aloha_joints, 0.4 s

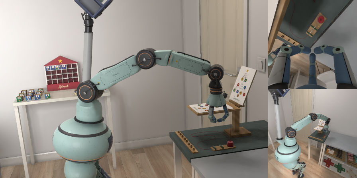R joints 18 50 52 3 72 55, 613 -205 956, -1 0 -100, 29 -96 0, 10, tips 0 -13 133, 11 7 133, -11 7 133. Torso joints 269. Base. Camera 228 -1695 1517, -1 97 -24, 100 -1 -7
[0.319, 0.865, 0.899, 0.044, 1.253, 0.951, 0.07, 0.000, -0.013, 0.133, 0.011, 0.007, 0.133, -0.011, 0.007, 0.133, 0.269, 0.000, 0.000, 0.000]

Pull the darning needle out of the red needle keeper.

[0.300, 0.942, 0.951, 0.040, 1.118, 1.085, 0.07, 0.000, -0.013, 0.133, 0.011, 0.007, 0.133, -0.011, 0.007, 0.133, 0.269, 0.000, 0.000, 0.000]
